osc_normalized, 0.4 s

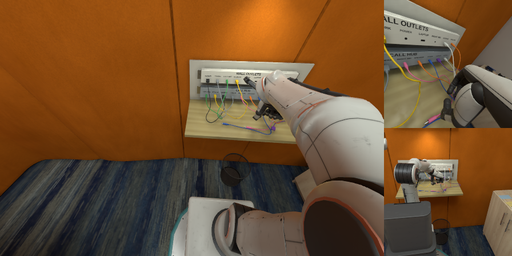R 538 -168 958, 17 4 -98, 51 -86 5, 4, tips 24 49 155, 25 86 157, 9 62 105, -14 57 94, -31 56 85. Base. Camera 19 161 1418, 67 4 -74, 7 -100 0

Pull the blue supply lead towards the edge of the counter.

[-0.308, 0.161, -0.074, -0.054, 0.078, 0.401, 0.96, 0.000, 0.000, 0.000, 0.000, 0.000, 0.000, 0.000, 0.000, 0.000, 0.000, 0.000, 0.000, 0.000, 0.000, 0.000, 0.000, 0.000, 0.000]
